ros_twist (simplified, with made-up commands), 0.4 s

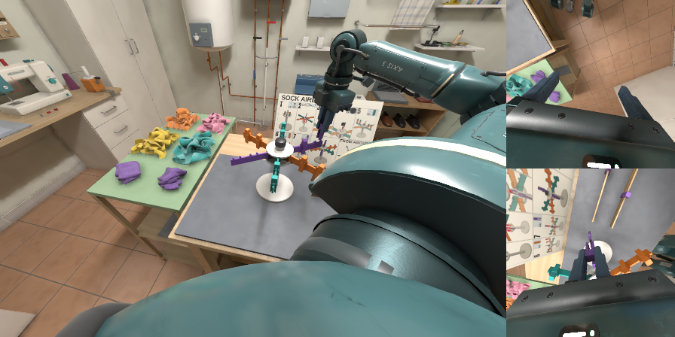R 300 -541 266, 0 -1 -100, -92 40 0, 15. L 387 228 506, 0 0 -100, 0 100 0, 110. Base. Head -42 44. Camera 90 -55 543, 54 -48 -69, -67 -74 0

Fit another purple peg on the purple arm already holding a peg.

right_twist: {linear: {x: 0.000, y: 0.001, z: -0.092}, angular: {x: 0.02, y: 0.00, z: -0.01}}
right_gripper: {position: 0.000}
left_twist: {linear: {x: 0.000, y: 0.000, z: 0.000}, angular: {x: 0.00, y: 0.00, z: 0.00}}
left_gripper: {position: 0.110}
cmd_vel: {linear: {x: 0.000, y: 0.000}, angular: {z: 0.000}}
head: {pan: 0.00, tilt: 0.00}
